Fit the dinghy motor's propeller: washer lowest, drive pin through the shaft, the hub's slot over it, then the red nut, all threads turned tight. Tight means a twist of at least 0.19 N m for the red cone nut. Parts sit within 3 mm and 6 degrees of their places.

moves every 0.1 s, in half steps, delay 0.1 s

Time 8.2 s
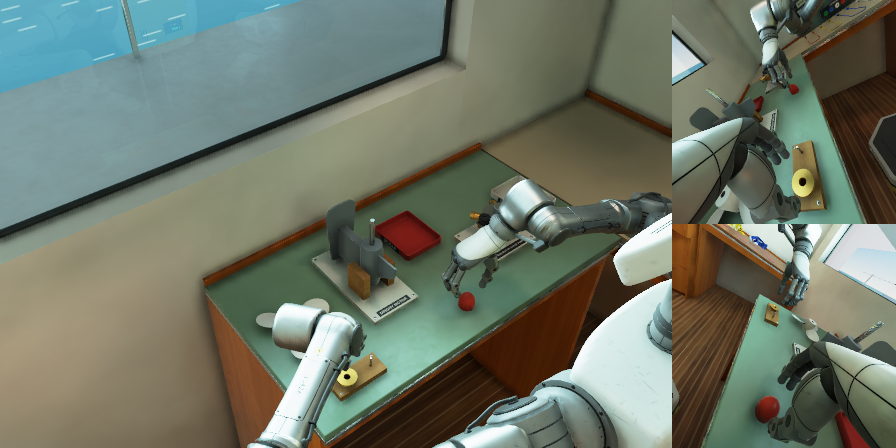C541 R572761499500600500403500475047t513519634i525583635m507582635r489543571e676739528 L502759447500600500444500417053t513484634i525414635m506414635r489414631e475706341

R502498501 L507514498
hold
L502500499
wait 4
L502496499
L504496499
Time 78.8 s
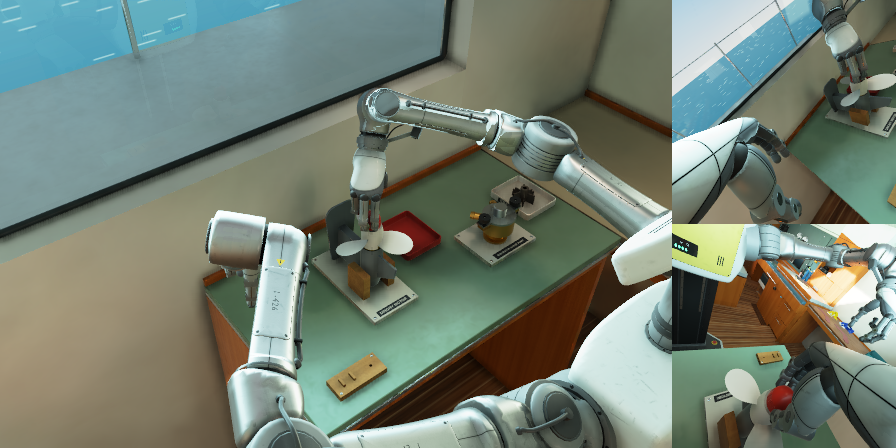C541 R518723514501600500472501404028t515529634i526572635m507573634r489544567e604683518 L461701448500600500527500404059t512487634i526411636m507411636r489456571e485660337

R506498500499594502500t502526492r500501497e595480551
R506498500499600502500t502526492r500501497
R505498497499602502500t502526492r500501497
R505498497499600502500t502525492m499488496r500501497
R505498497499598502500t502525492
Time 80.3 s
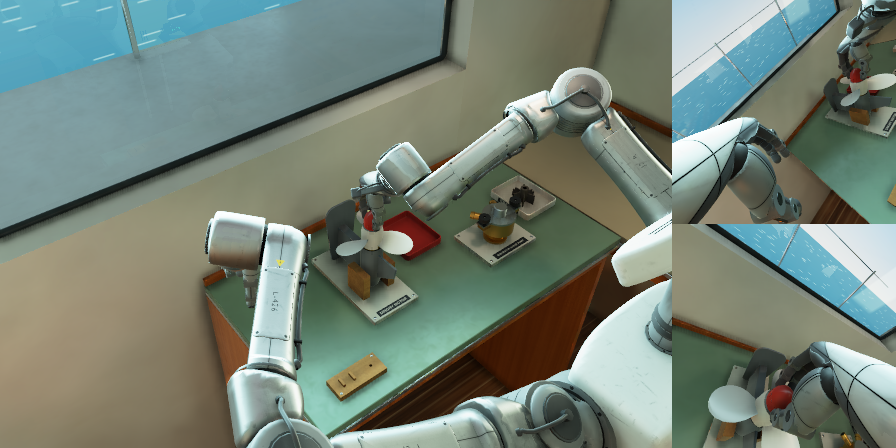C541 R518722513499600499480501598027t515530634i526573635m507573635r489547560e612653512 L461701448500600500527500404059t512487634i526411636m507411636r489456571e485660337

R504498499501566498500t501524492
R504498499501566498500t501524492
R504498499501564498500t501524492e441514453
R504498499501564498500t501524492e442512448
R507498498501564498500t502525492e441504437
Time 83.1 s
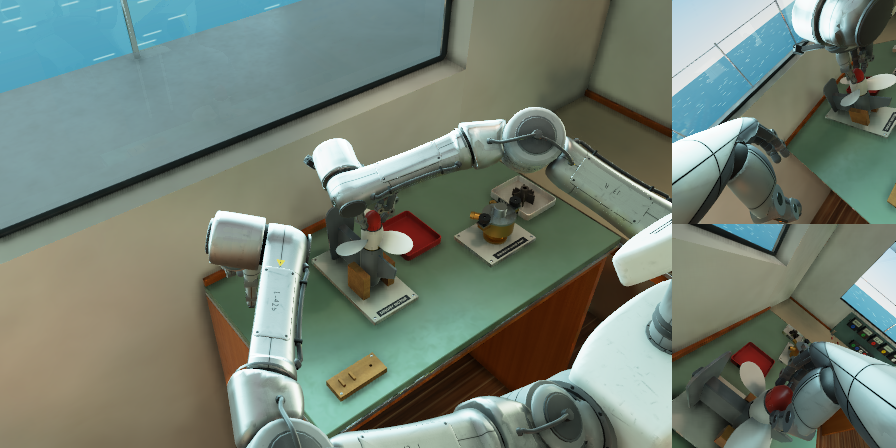C541 R518722513500600500578500563031t515527634i527574635m507574635r489547560e586657488 L461701448500600500527500404059t512487634i526411636m507411636r489456571e485660337

Ri500501500m500501500
Rt500497500i500504500m500503500
Rt499493500i499506500m500507500r500498504
Rt499494500i499505500m500507500r500497507
Rt499497500i499502500m500503500r500497507
Rr500499506
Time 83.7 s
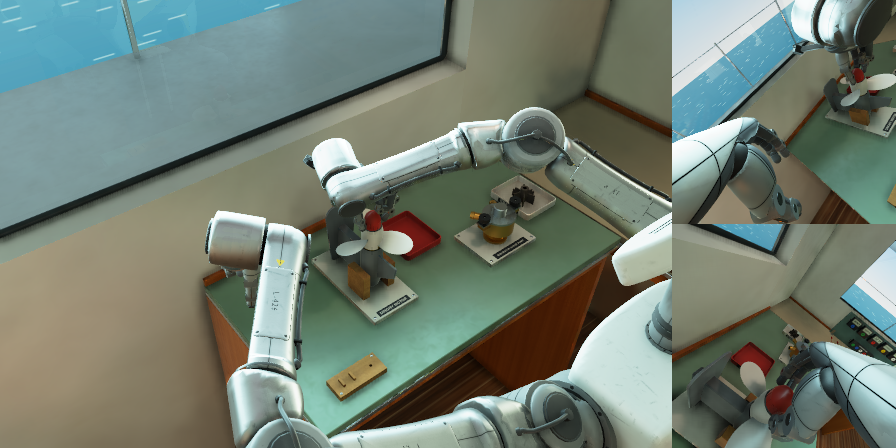C541 R518723514500600500578500563043t514521634i526580635m507580635r489545564e585657488 L461701448500600500527500404059t512487634i526411636m507411636r489456571e485660337

Rr500500504
Rr500500503
Rr500500502
hold
R504498501500486500500
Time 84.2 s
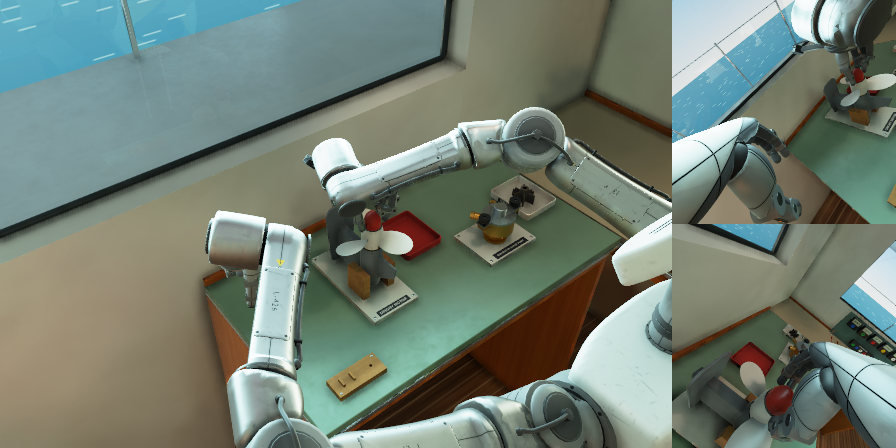C541 R518723514500600500578500563043t514521634i525580635m507581635r489544571e586657488 L461701448500600500527500404059t512487634i526411636m507411636r489456571e485660337

R504498501500446500500
R506498500500410500500e557454540
R509496498500396500500
R507496498500406500500
R503498497499444502500
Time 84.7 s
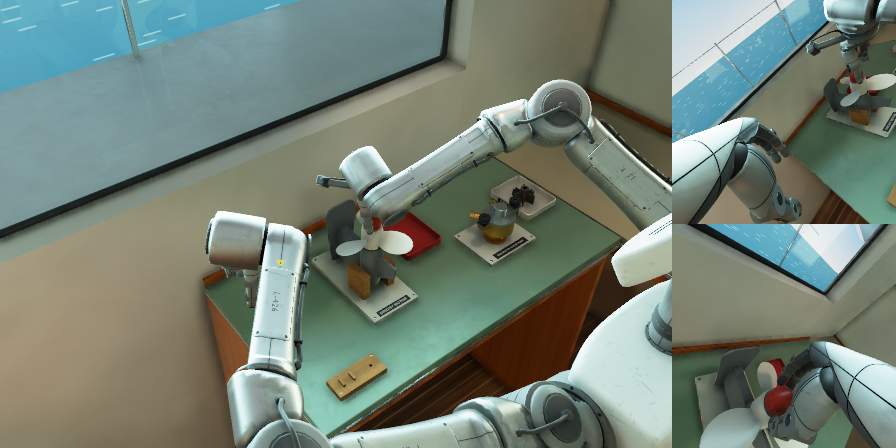C541 R518722514501600500524500597043t514521634i525580635m507580635r489544571e597649496 L461701448500600500527500404059t512487634i526411636m507411636r489456571e485660337

hold
hold
Rt500503500i500498500m500498500
Rt501506500i500494500m500495500
Rt501509500i500491500m500492500
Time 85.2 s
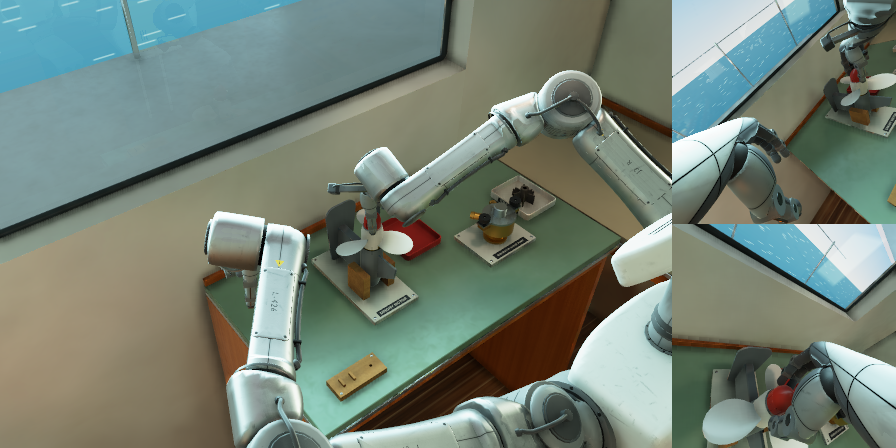C541 R518723513500600500509500600041t514522634i525579635m507579635r489544571e602647500 L460701448500600500527500404059t512487634i526411636m507411636r489456571e485660337

Rt502510500i500490500m500490500
Rt501504500i501500500m500496500
Rt500505499i500496499
Rt501516495i499492497m499495497r500500497
Rt502519494i498489497m499492497
R504498501500506500500t502519494i498488497m499490496r500500497
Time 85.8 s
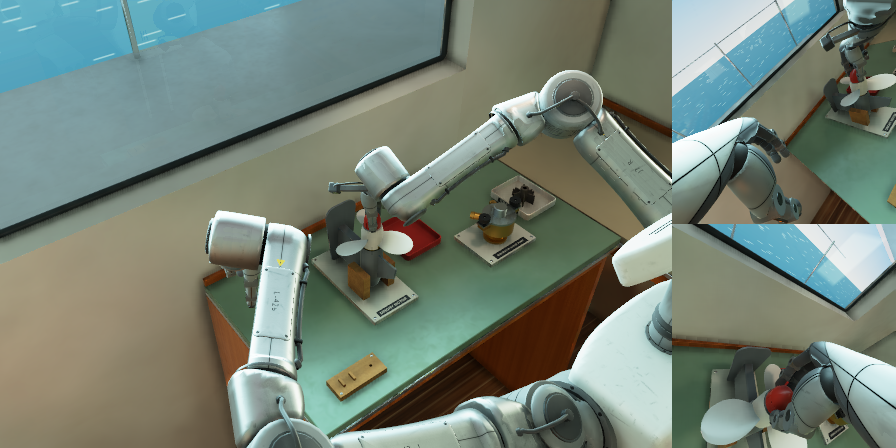C541 R518722513500600500509500600029t515529634i526574636m507574635r489544571e602647500 L461701448500600500527500404059t512487634i526411636m507411636r489456571e485660337

R504498501500526500500t501518495m500491497r500500497e473506479
R502498499500544500500t502521494i498488497m500491497r500500497
R502498499500554500500t502524493i498487497m500490497r500500497
R504498499500556500500t502527491i497486496m500488496r500501497
R504498499500556500500t503528491r500501497
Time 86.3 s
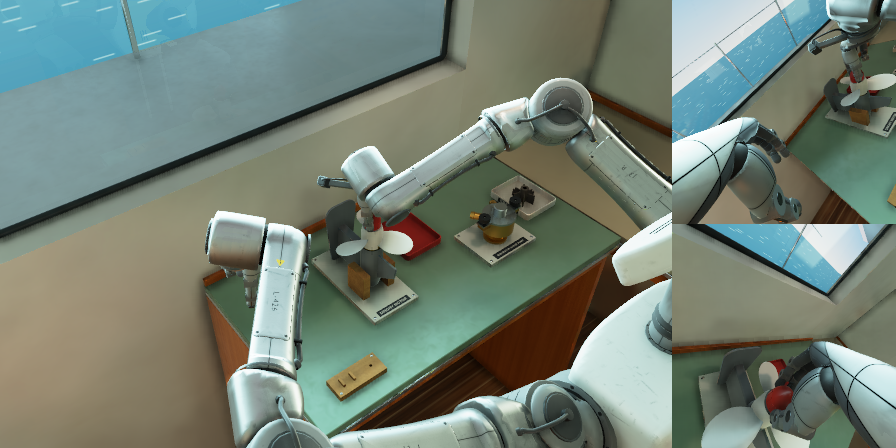C541 R518722514500600500535500594028t515528634i527572635m507573635r489544565e596649495 L461701448500600500527500404059t512487634i526411636m507411636r489456571e485660337

R504498499500554500500t503528491r500501497
R505498497500554500500t503528491i497488496r500501497
R505498497501548498500t503527491
R505498497501530498500t503527491r500501499
Rt503527491r500501499
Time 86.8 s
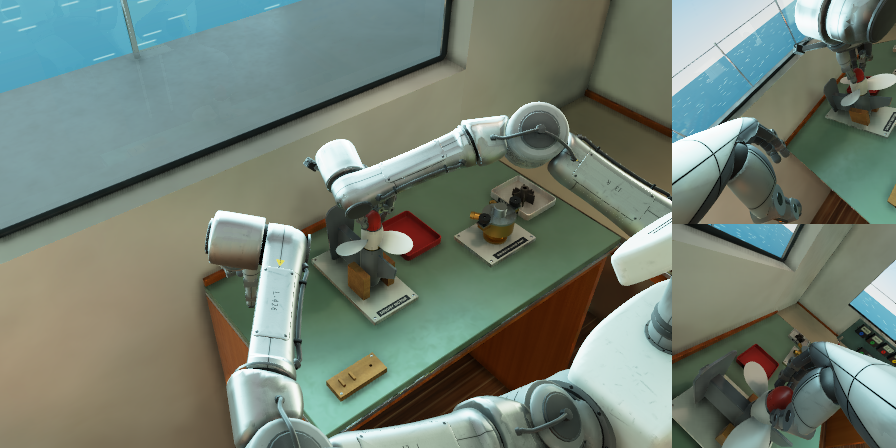C541 R517722514500600500574500567027t515529634i527571635m508573635r489545561e587657489 L461701448500600500527500404059t512487634i526411636m507411636r489456571e485660337

Rt503527491m498486495
Rt503527491
R507498496500502500500t503527491
R507498496500508500500t503527491
R507498496500512500500t503527491e486514485
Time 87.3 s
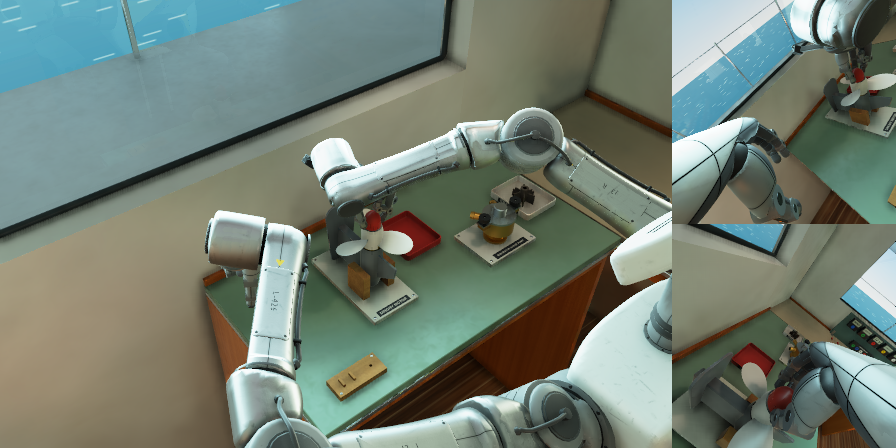C541 R517723514500600500578500563027t515529634i527571635m506574635r489546560e585658488 L461701448500600500527500404059t512487634i526411636m507411636r489456571e485660337

R507498496500514500500t503527491
R505498497500498500500t503527491i497489497m500486494
Rt503526491m500485494
Rt503526491
Rt503526491
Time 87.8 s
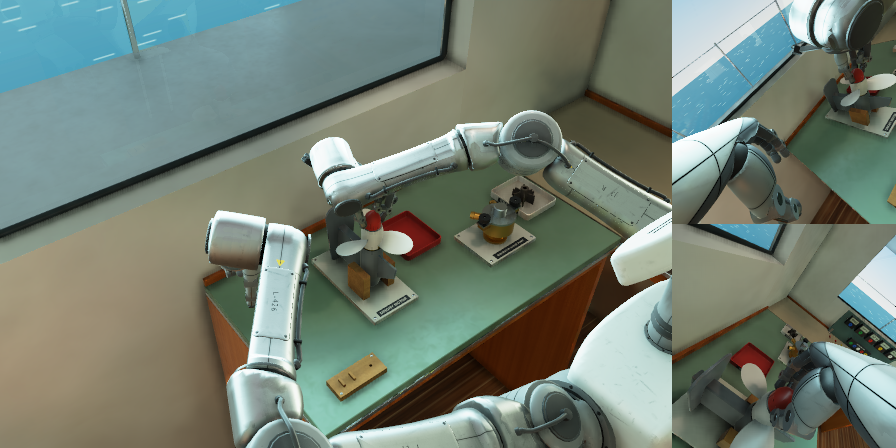C541 R517723514500600500579500561026t515529634i526570635m507574635r489546560e585658487 L461701448500600500527500404059t512487634i526411636m507411636r489456571e485660337

Rt503526491
R504498499t503526491
Rt503526491
Rt503526491
R505498497t503526491
R504498499t503526491
Rt503526491
Rt503526491
